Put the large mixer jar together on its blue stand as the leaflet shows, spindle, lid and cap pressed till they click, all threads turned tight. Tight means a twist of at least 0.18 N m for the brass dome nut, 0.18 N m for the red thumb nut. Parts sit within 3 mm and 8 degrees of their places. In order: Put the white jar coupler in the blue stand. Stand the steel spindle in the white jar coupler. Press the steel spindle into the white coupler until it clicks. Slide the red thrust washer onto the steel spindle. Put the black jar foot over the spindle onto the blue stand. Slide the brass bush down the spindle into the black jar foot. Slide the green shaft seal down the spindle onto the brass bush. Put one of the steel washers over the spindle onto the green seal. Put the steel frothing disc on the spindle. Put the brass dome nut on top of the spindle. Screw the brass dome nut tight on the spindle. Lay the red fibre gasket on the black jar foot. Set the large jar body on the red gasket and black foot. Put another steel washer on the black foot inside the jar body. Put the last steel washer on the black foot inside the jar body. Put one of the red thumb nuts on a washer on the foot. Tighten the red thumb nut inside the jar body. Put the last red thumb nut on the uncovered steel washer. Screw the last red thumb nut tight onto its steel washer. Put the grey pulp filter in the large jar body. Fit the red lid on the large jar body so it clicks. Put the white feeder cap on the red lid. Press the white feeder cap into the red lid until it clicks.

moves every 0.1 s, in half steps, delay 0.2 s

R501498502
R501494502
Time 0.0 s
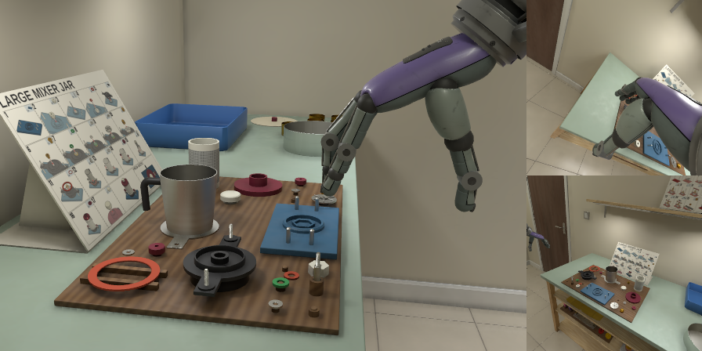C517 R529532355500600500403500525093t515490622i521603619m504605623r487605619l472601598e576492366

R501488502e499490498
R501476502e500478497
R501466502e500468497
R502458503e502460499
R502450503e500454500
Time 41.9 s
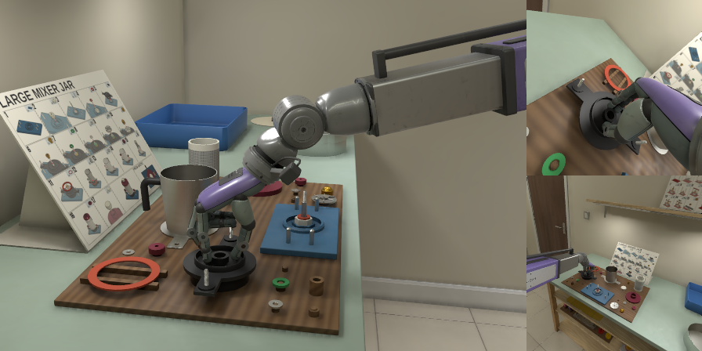C517 R487584433500600500400500499026t515526622i524567623m506568623r491531579l482532571e539529440

Rt500505500m500499500
Rt500505498i499494499m500497498
Rt501516494i498488497m500491496r500499496l501499497
Rt503526489i497483495m499485493l501499496
Rt503529487i497483495m499484493r500499496l502499496
Rr500499496l502499496
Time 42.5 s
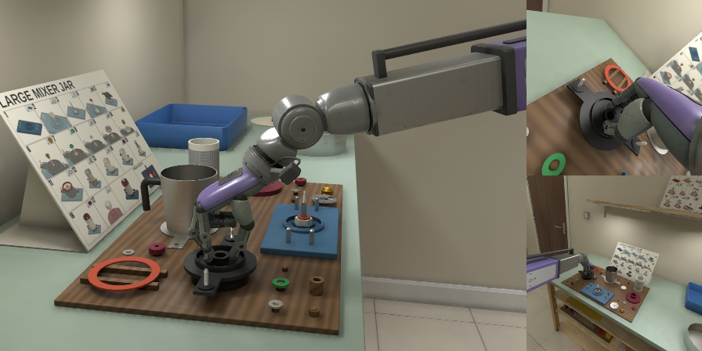C517 R487584433500600500400500499021t515529622i524565623m506564623r491531578l482532570e539529440

R503496501m500486494r500499496l502500496
R505482504r500499496l501499496
R509462511i498483495r500499496l501499496
R525444532t503527488r500499496l500499496
R542432552r500499496
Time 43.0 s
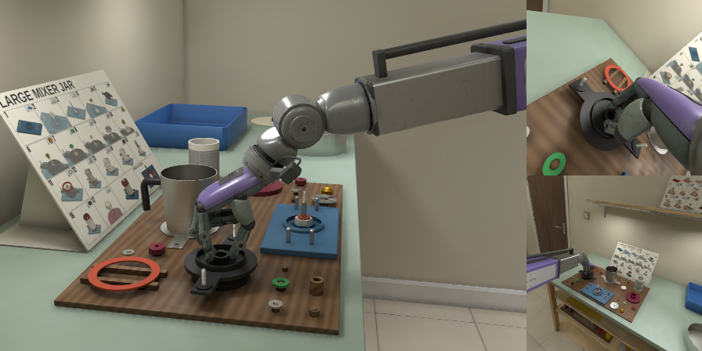C517 R487583433500600500400500499019t515530621i523565623m505563622r491530573l484531563e539528440

R555436567r500499496l500501498
R561446576r500500496
R564454581
R567458583r500500496l500501499
R567462583
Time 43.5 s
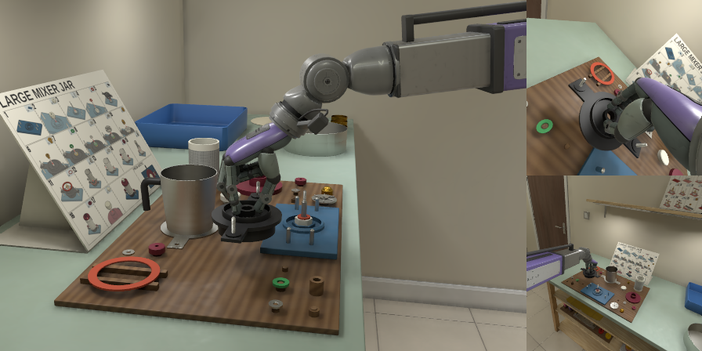C517 R498568447500600500400500499019t515530621i524565623m505563622r492528568l483530558e551515452

R567466583
R566474582
R561484576
R545500557
R527512535
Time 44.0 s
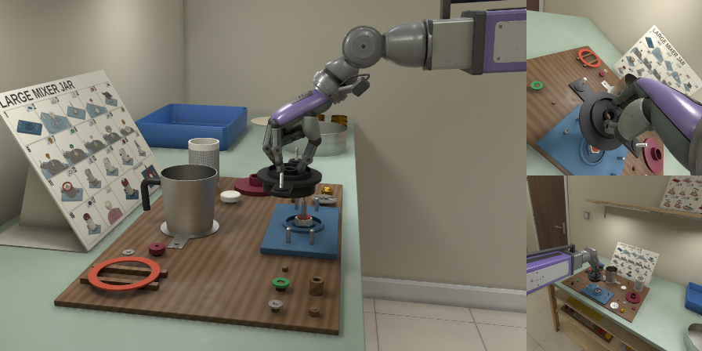C517 R516559469499600500400499498019t515530621i524565623m505563622r492528565l483531556e569507470

R512510516
hold
Rt502527488r500501498
R502498499
hold
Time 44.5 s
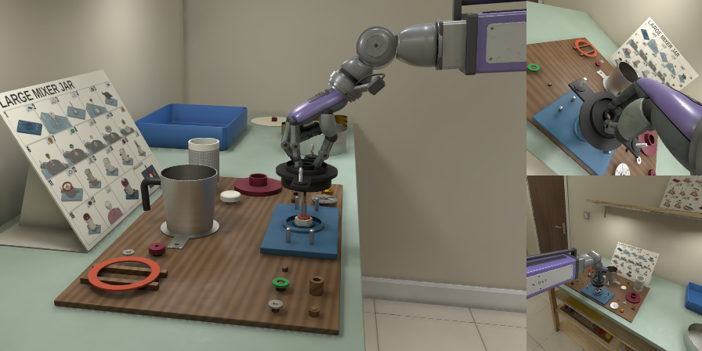C517 R523560478500600500400500498019t515530621i524565623m505563622r492528565l483531556e575508477

hold
hold
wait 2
R500502500500496500500
R499504498500490500500
hold
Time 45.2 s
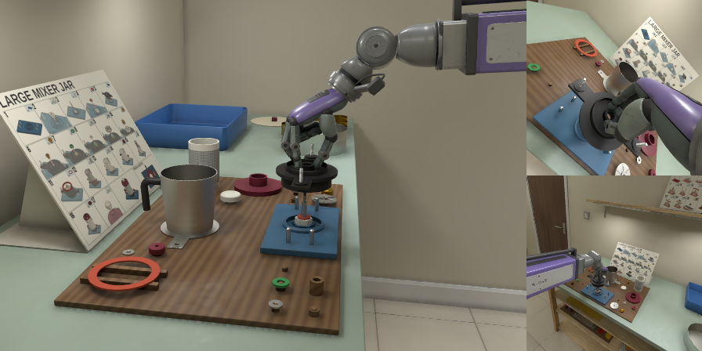C517 R523561478500600500400500498019t515530621i524565623m505563622r492529564l483531556e575508477

R500502500
R501514502
R501528502
R503536501
R503540501
